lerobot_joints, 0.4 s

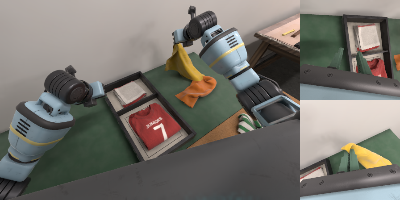R joints 70 29 -30 75 34 -69 15, 720 -316 1038, 73 5 -68, 6 -100 -1, 2. L joints 54 18 -40 108 27 -94 49, 531 89 957, 49 -19 -85, -3 -98 20, 36. Torso joints 483. Base. Head -15 52. Camera 130 -20 1398, 59 -16 -79, -26 -97 0
{"right_j1.pos": 69.9, "right_j2.pos": 29.4, "right_j3.pos": -30.2, "right_j4.pos": 75.4, "right_j5.pos": 34.2, "right_j6.pos": -68.8, "right_j7.pos": 15.4, "right_grip.pos": 2, "left_j1.pos": 54.1, "left_j2.pos": 17.8, "left_j3.pos": -40.2, "left_j4.pos": 108.1, "left_j5.pos": 27.4, "left_j6.pos": -94.5, "left_j7.pos": 49.4, "left_grip.pos": 33, "t1.pos": 483.1, "forward.pos": 0.0, "left.pos": 0.0, "turn_left.pos": 0.0, "pan.pos": -15.0, "tilt.pos": 52.1}

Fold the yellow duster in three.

{"right_j1.pos": 72.5, "right_j2.pos": 31.6, "right_j3.pos": -29.1, "right_j4.pos": 80.7, "right_j5.pos": 33.8, "right_j6.pos": -67.4, "right_j7.pos": 17.4, "right_grip.pos": 0, "left_j1.pos": 54.0, "left_j2.pos": 17.8, "left_j3.pos": -40.3, "left_j4.pos": 108.0, "left_j5.pos": 27.4, "left_j6.pos": -94.4, "left_j7.pos": 49.4, "left_grip.pos": 33, "t1.pos": 483.6, "forward.pos": 0.0, "left.pos": 0.0, "turn_left.pos": 0.0, "pan.pos": -15.1, "tilt.pos": 52.1}
